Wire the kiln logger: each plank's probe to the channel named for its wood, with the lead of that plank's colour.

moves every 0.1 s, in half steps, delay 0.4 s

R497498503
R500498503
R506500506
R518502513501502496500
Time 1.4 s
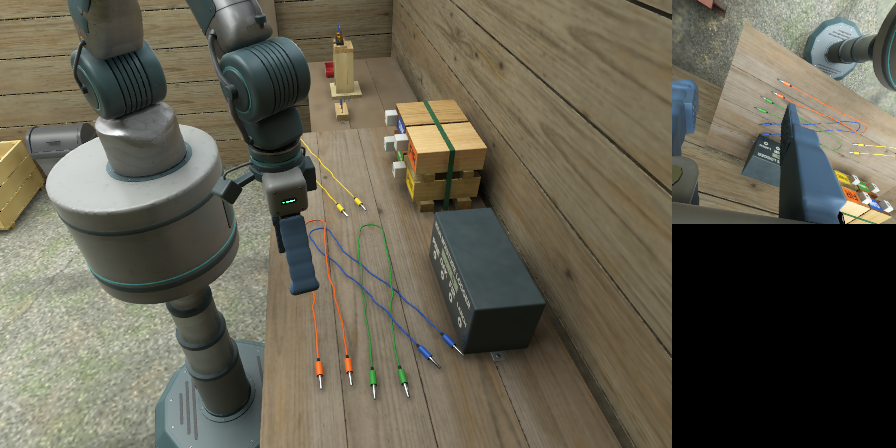C539 R477607368500600500472500596090e427478419

R532506522502504493500
R545510532503504492500
R557514542504506490500
R568516551506508489500
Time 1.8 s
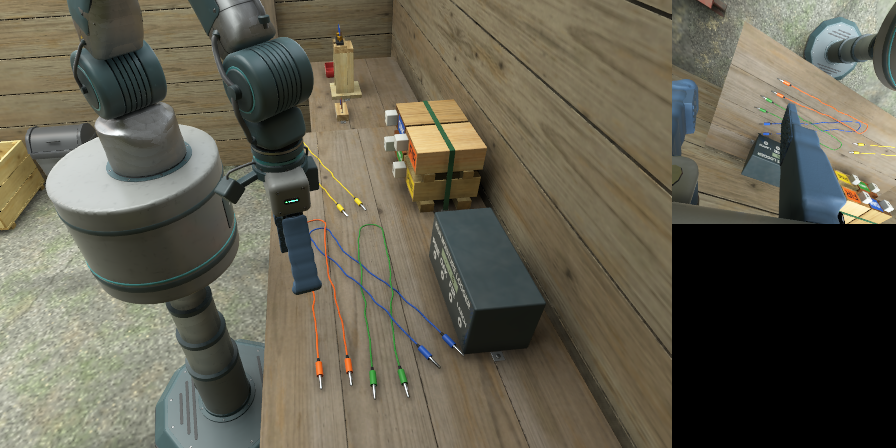C539 R478608369500600500473500596090e428479419

R579520562507508487500
R588522574509510486500
R595524584510512485500
R599526597512514483500
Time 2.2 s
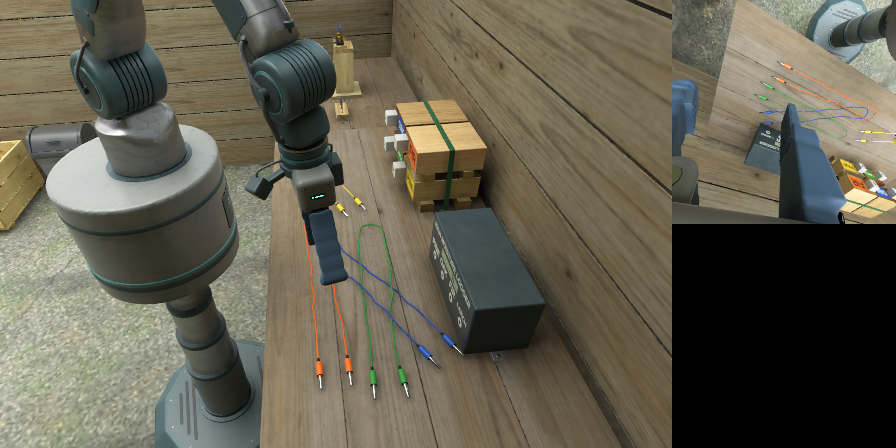C539 R489611376506600503477499597090e432480419

R598528608513516485500
R598530619513518485500
R595532631514520486500
R589534642516522488500
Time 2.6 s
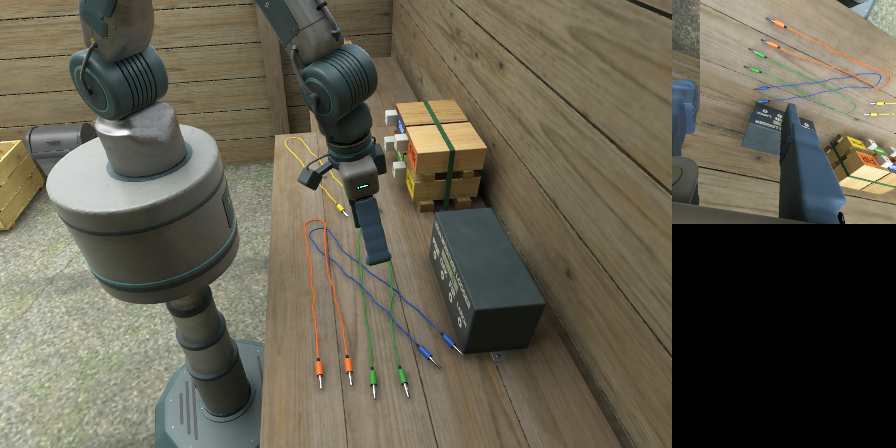C539 R509616393515598508485494599090e441483422

R582538651517524489500
R571542657516526490500
R556544662516526493500
R544546666516528496500
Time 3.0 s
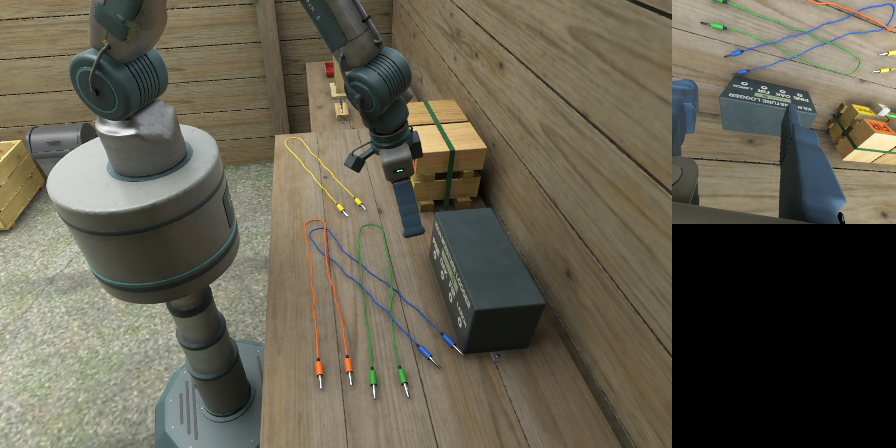C539 R530624419525596514498486599090e453488429

R529550666514528497500
R512554666511530500500
R500556661508532500500
R492556650504532499500
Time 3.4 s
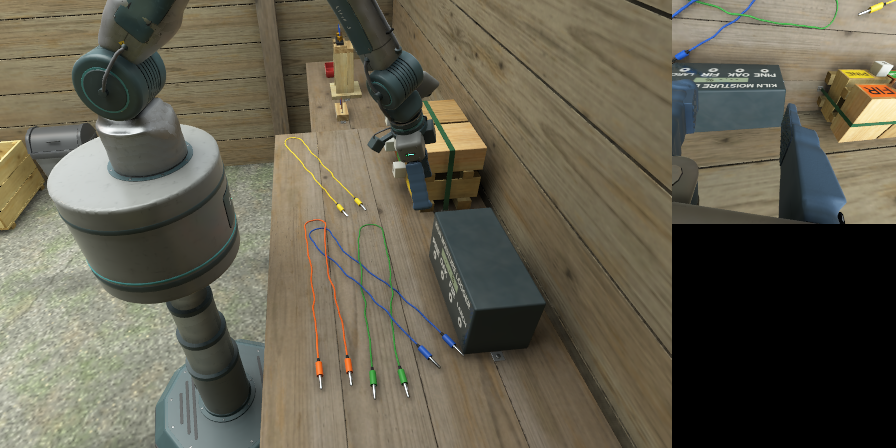C539 R544634453532593519516475596090e465495443

R488554631500534497500
R488548612493538493500
R491538589485540487500
R489526563476540484500
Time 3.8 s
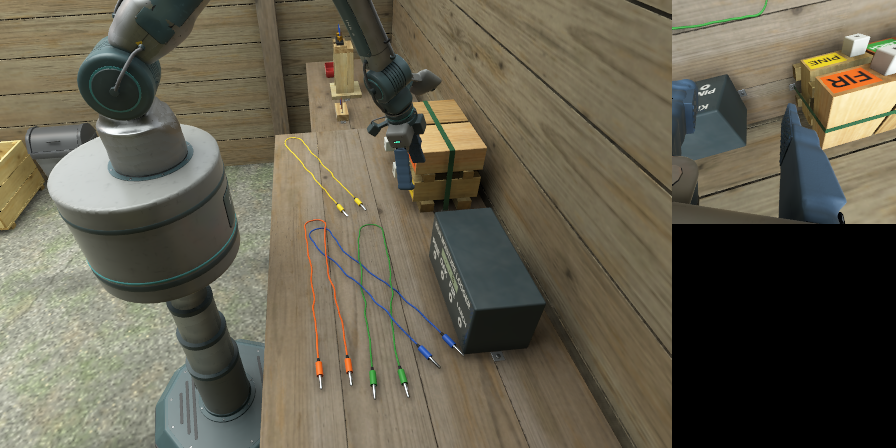C539 R546647487536592517538469587090e473504463

R484514538472540482500
R477502522471536481500
R470494512471534484500
R463488508472532485500
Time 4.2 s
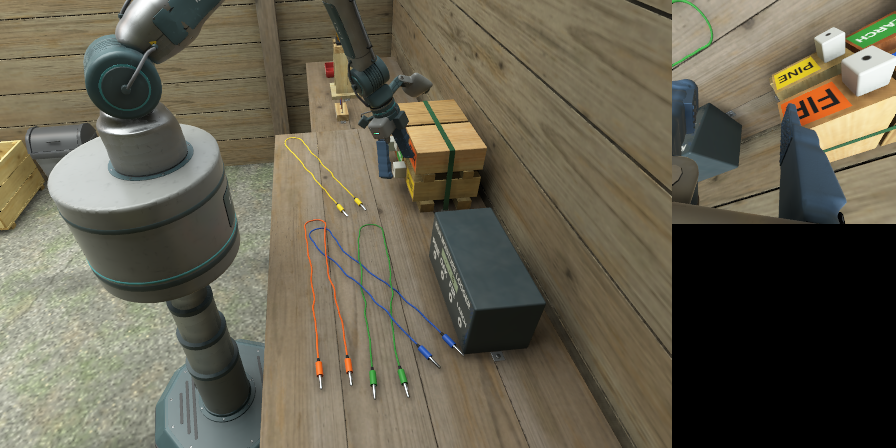C539 R543657509543590498559473576090e474514486

R456486506473528487500
R449484505475526488500
R446482505476524490500
R443482505476522492500
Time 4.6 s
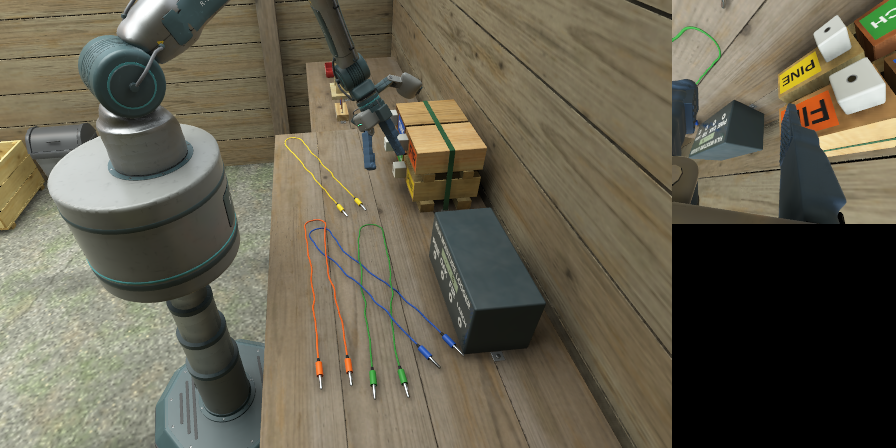C539 R538658514549581467576480562090e469522504

R448482506479518493500
R452482505482516495500
R456484503485514495500
R463486502489510497500
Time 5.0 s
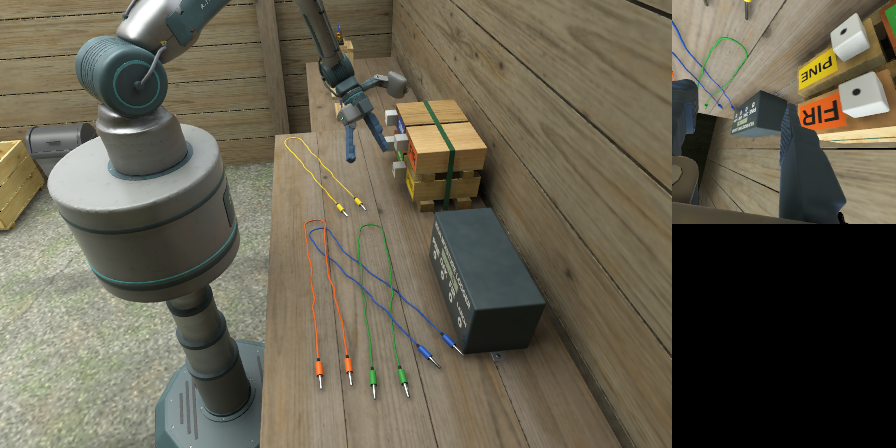C539 R527655516547569444585483550090e463527515

R470490501492508497500
R480492500493506498500
R490494498
hold
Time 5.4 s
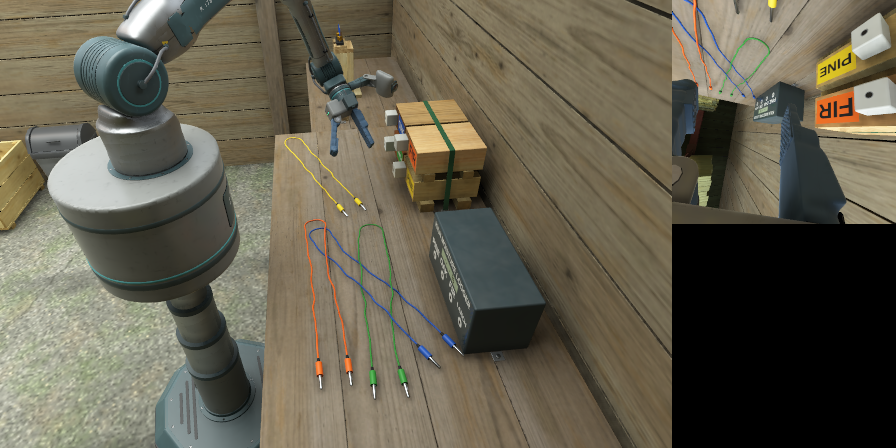C539 R517652517543559431589485543090e458531523

hold
hold
R499498499
hold
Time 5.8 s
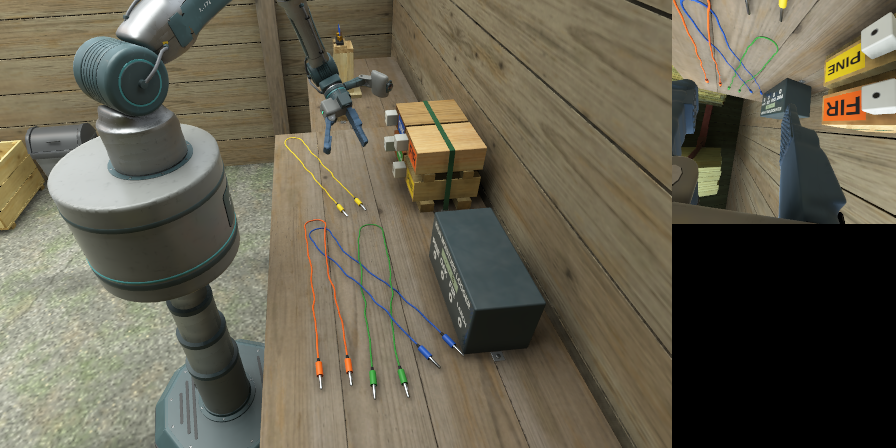C539 R513650518541556428590486540090e456533525

R497496497
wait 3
R499528496500500500460
R499560496500500500460
R497586497500500500460
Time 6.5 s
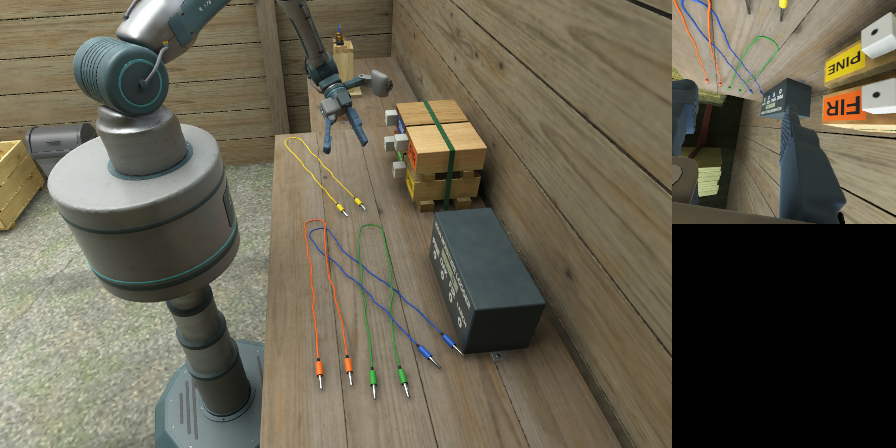C539 R513650518541556428590486540090e456533525

R499594499500500500460
R499596499500500500460
R499588499501500499475
R497574497
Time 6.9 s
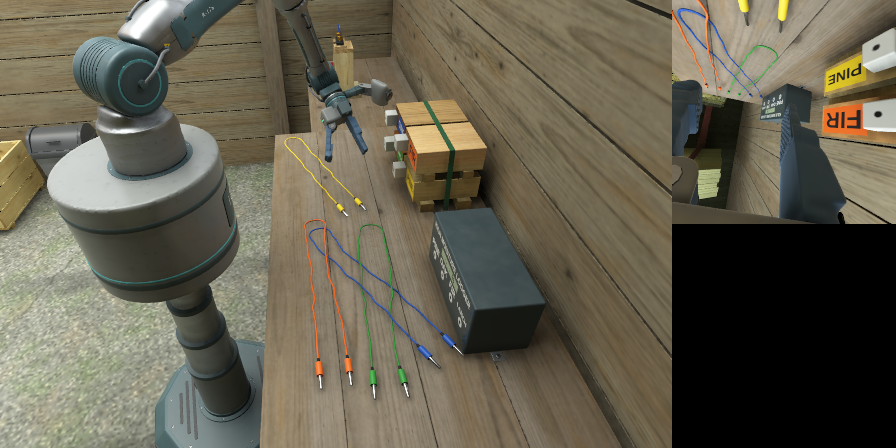C539 R513659517540556427591486540079e457538526

R497556497
R500530497
hold
hold
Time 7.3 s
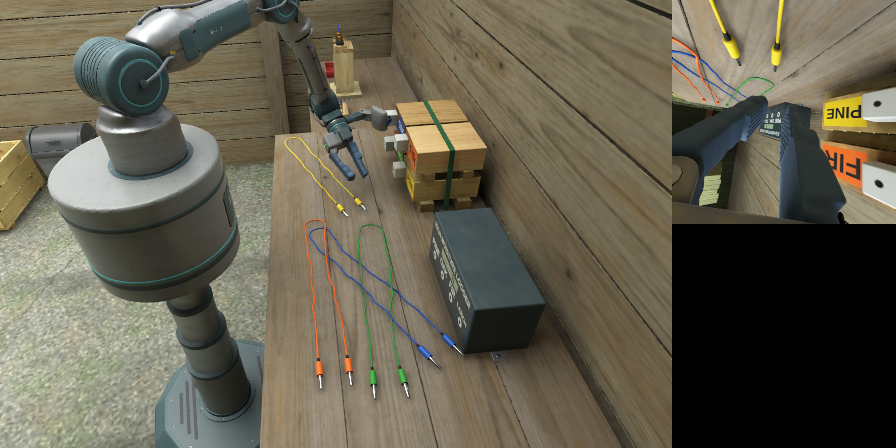C539 R513679518540555427591486540022e459557530

R497496497
hold
hold
R493522487
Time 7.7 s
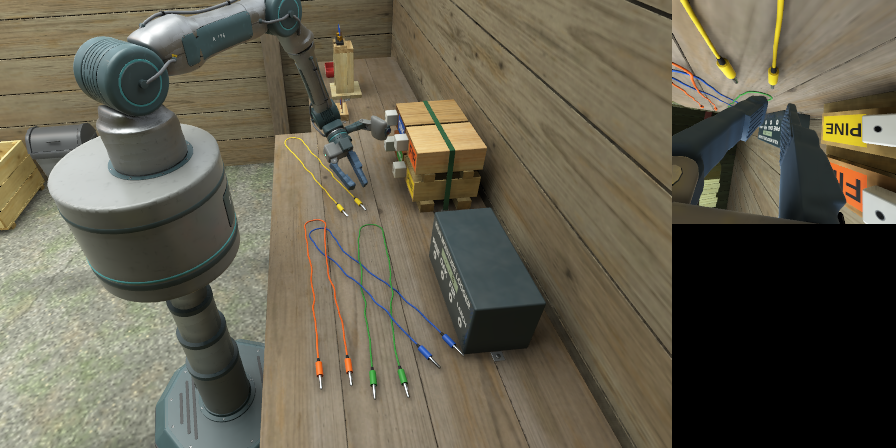C539 R513685517541555427591486540022e460564530

R489546480501498501500
R492548483
R497534491
R499522496
R499512499
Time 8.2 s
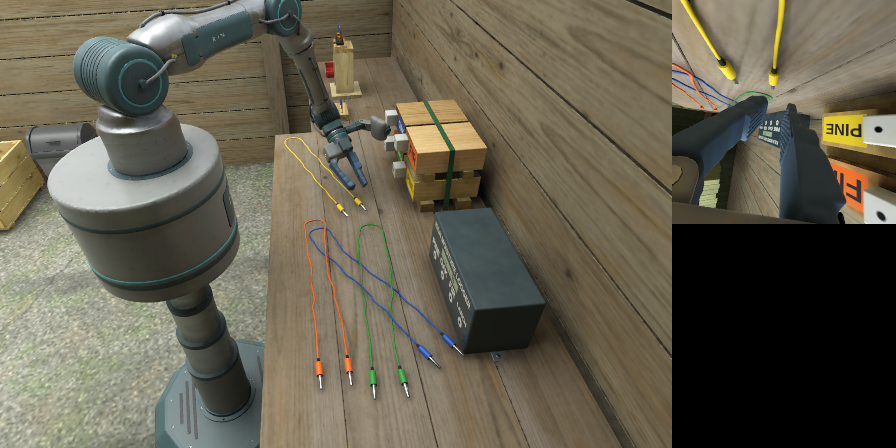C539 R513687517541556427591486540022e460565530

R499504499
R499500499
R499498499500500500478
hold
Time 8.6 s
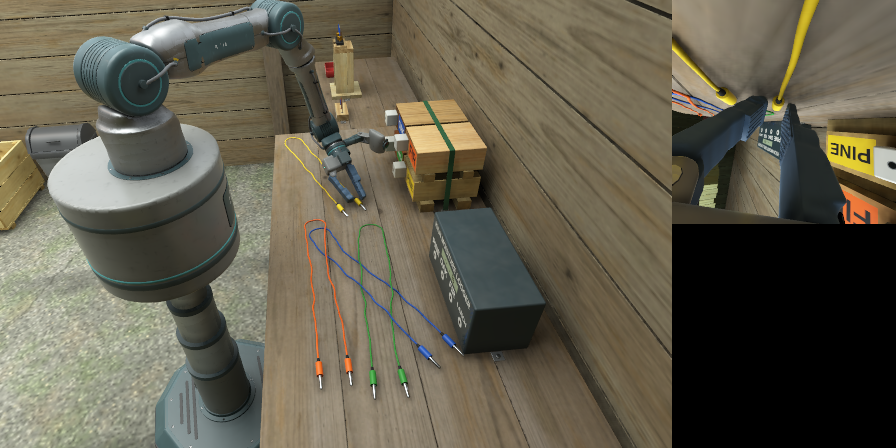C539 R512696515541556428590486541022e461572530

hold
hold
hold
R499486499
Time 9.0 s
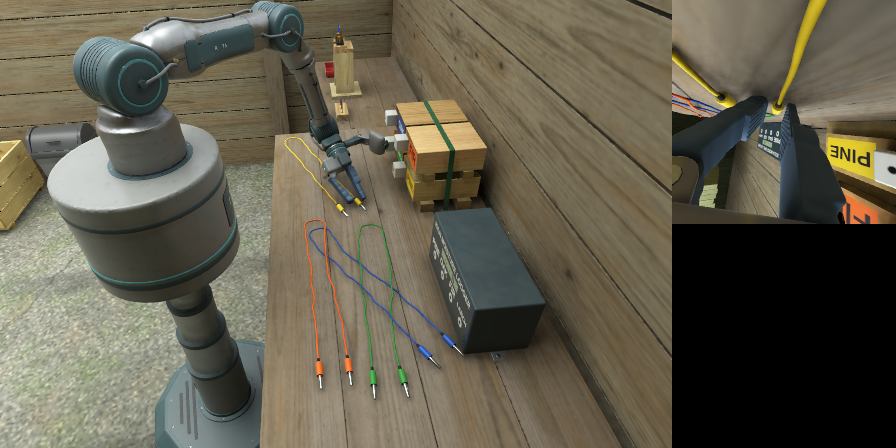C539 R512696515541556428590487541020e460574530

R499474499
R500458497
R499450496
R497464497
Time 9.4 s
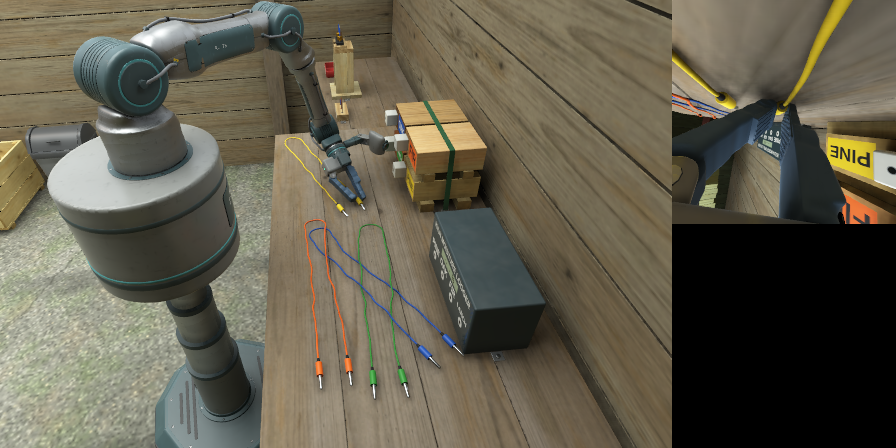C539 R512696515541556428590487541011e460574530

R497486497
hold
hold
hold
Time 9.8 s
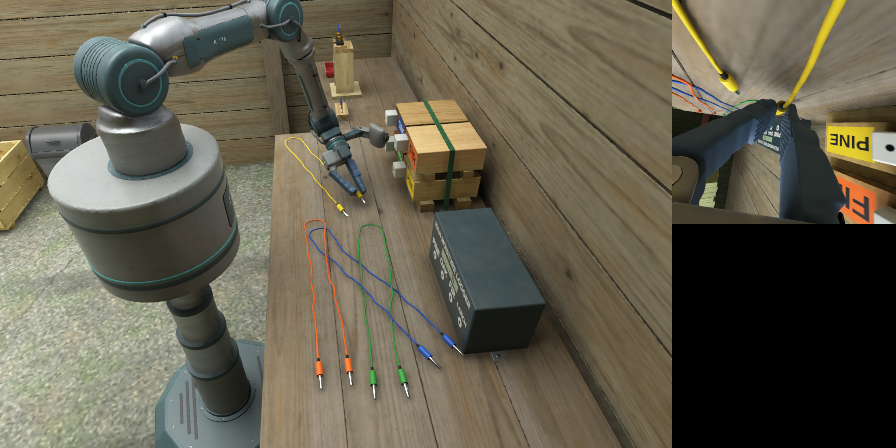C539 R512689515541556428590487541011e460566530

R504488504501484499500
R510478513501468499500
R511474517500462500500
R511476517500462500500
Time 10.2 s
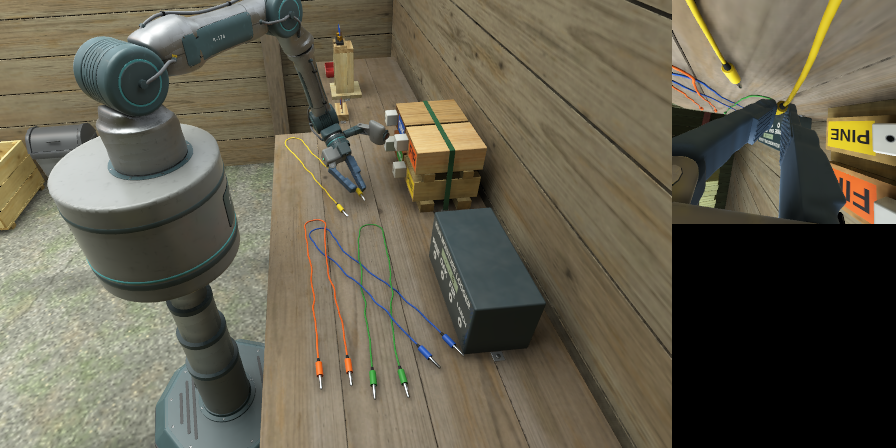C539 R512688515541556428590487541011e460565530

R514476517501462501500
R512476516501462501500
R511476517500462500500
R510476519501462499500
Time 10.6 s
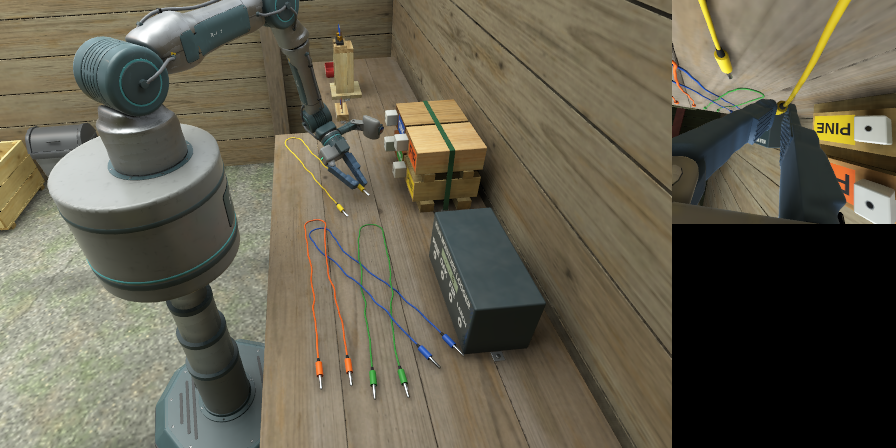C539 R514684517554556437581486557011e458559531

R510476519501462499500
R511476517500462500500
R511476517500462500500
R511476517500462500500
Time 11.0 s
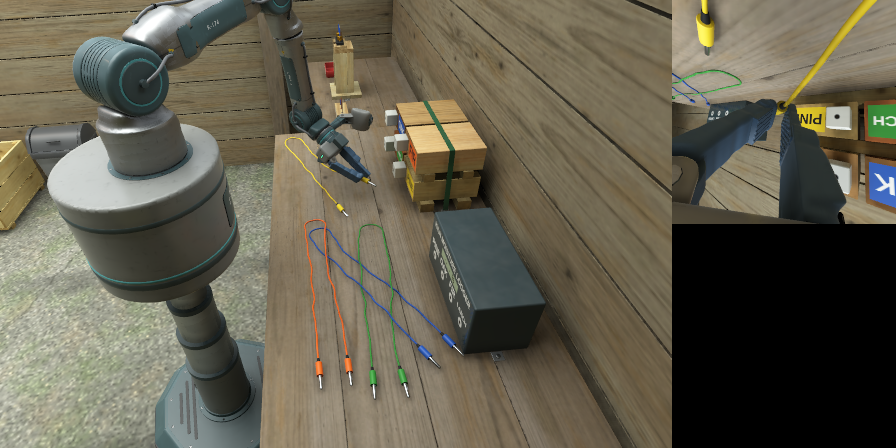C539 R516680521567556452565487575011e457551531

R510476519500460500500
R507476519501460501500
R507476519501462501500
R508476517500462500500
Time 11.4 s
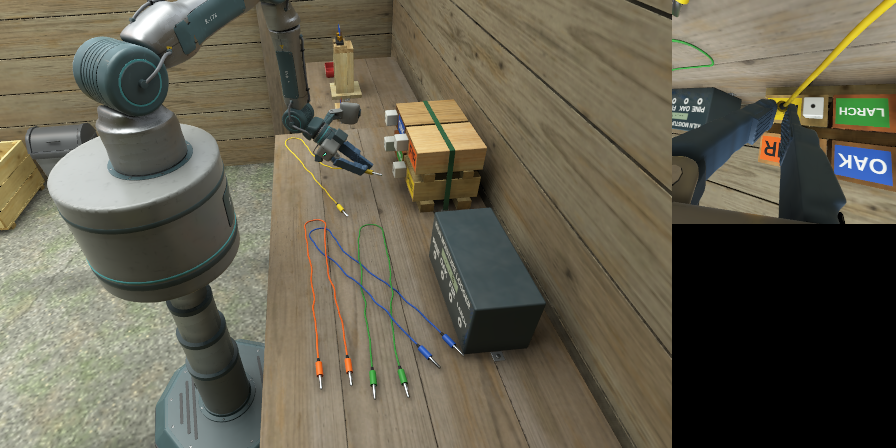C539 R519675526579556476537486592011e458545528

R508476517501462499500
R507478519501464499500
R503486511500476500500
R500492503
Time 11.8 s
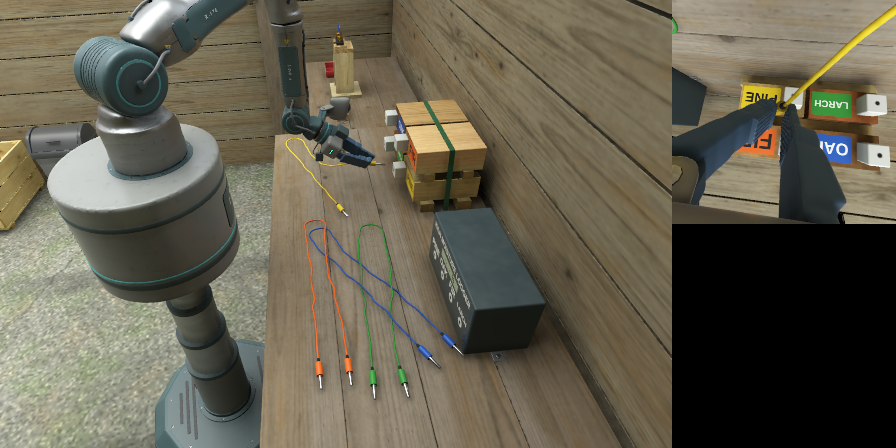C539 R521671531582557500510486599011e461539523

hold
hold
hold
hold
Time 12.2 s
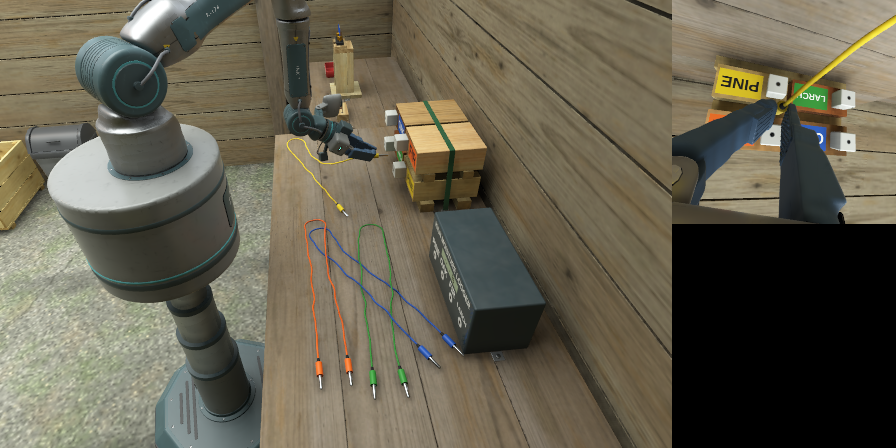C539 R522667534580556520486486598011e466536517

hold
R500498494
hold
R500496497
R499496499
hold
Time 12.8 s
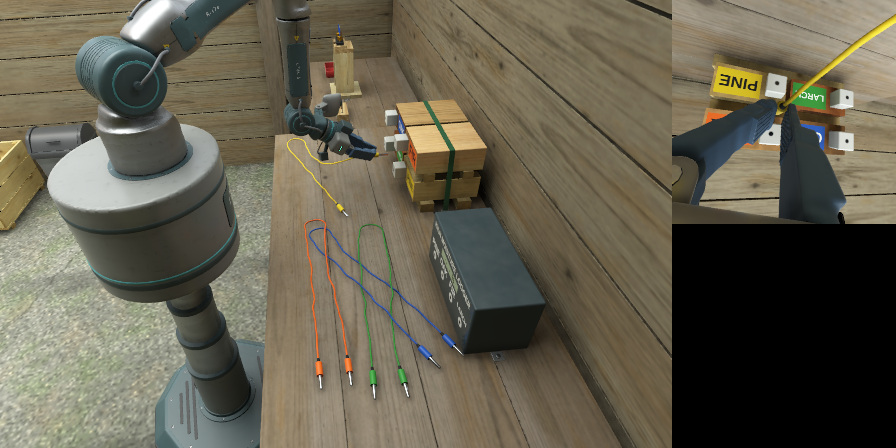C539 R523667534580556520485486598011e466535517

R499502499
R501526499500498500500
R504552501
R506566503501498499500
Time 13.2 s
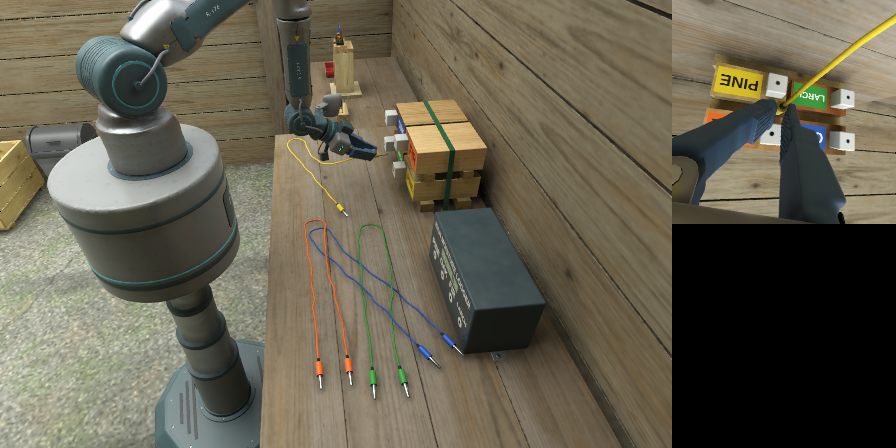C539 R523667534580556520485486598011e466535516

R506562503501496499500
R511538500
R518510499
R523496498
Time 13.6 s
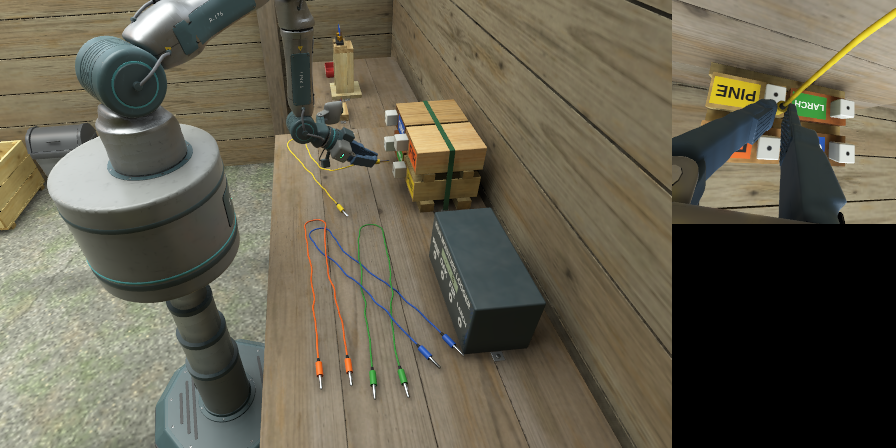C539 R524675535580556521484486598011e468541517

R526496498
R527496499
R525496500
R523496500
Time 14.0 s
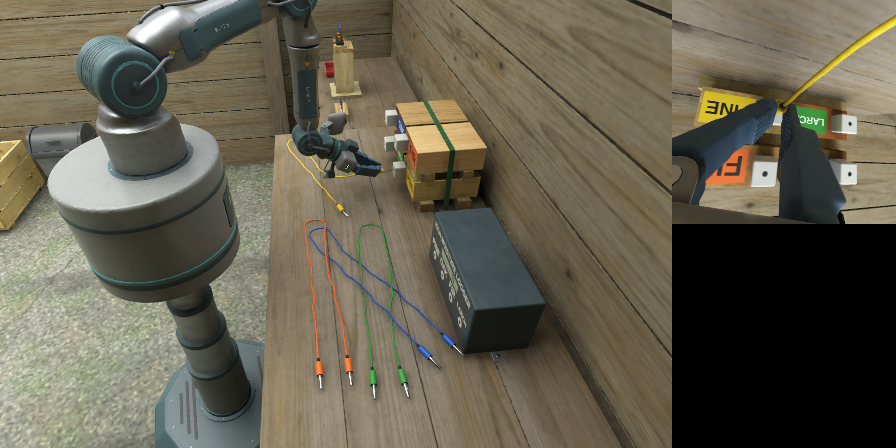C539 R527682535580556522483486598011e471551517

R521496499
R518496499
hold
hold
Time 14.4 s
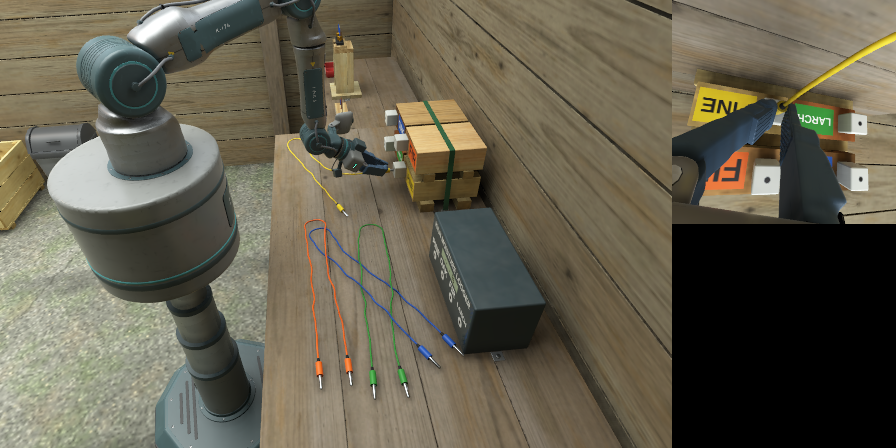C539 R532682536580557522483486598011e473550515

hold
hold
R507496499
R514496500
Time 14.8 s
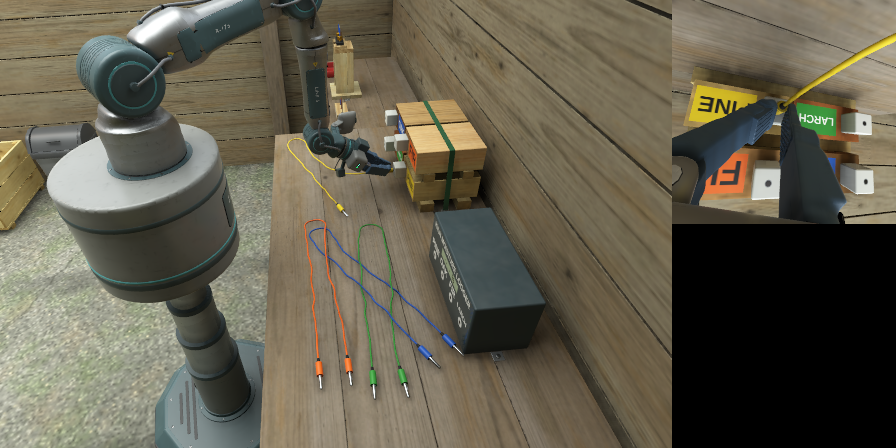C539 R534682536579557522483486598011e474551514

R520498500
R518498499
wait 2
R506496500
R499496499
